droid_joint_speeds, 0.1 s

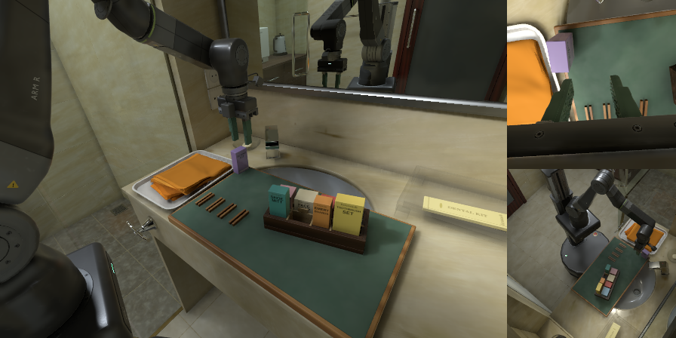R joints -21 41 75 0 64 9, 596 133 163, 0 -1 -100, 20 -98 1, 43. Torso joints 457. Camera 252 -449 463, 46 72 -52, 80 -59 -10

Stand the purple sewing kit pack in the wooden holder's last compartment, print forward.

[-0.21, 0.19, -0.20, -0.04, 0.01, 0.41, 0.61, 0.000]
